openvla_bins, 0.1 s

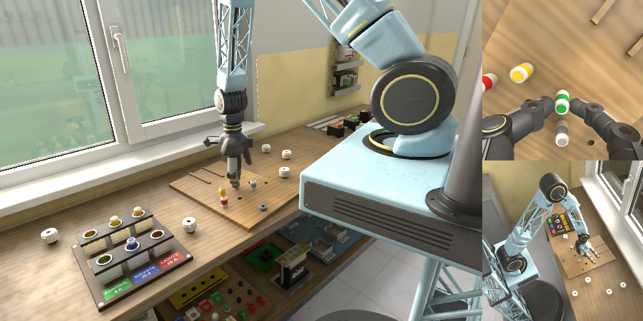R -17 63 1024, 5 91 41, 16 -42 89, 17, tips 0 -23 175, 30 123 158, 0 18 178, -30 121 161. Camera 544, -5 -91 -41

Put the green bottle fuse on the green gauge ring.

128 121 125 128 128 128 3 128 128 128 128 126 129 128 128 128 128 125 131
